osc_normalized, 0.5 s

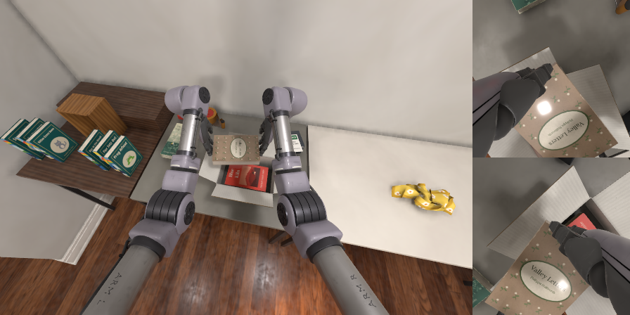R 669 -38 296, 1 90 -44, 0 -44 -90, 30, tips 56 104 75, 30 143 97, 5 154 102, -20 144 97, -44 120 88. L 669 42 298, 0 -89 -45, 1 -45 89, 29, tips 56 -104 74, 30 -143 97, 5 -153 102, -20 -145 98, -44 -123 85. Base. Head 0 58. Camera 228 1 837, 53 0 -85, 0 -100 0

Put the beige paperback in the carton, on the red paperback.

[0.000, 0.000, 0.000, 0.000, 0.000, 0.000, 0.70, 0.000, 0.000, 0.000, 0.000, 0.000, 0.000, 0.000, 0.009, -0.006, 0.000, 0.000, 0.000, 0.000, 0.000, 0.000, 0.000, 0.000, 0.000, 0.000, 0.000, 0.000, 0.70, 0.000, 0.000, 0.000, 0.000, 0.000, 0.000, 0.000, -0.013, -0.005, 0.000, 0.000, 0.000, 0.000, 0.000, 0.000, -0.108, 0.397, -0.250, 0.000, 0.000]
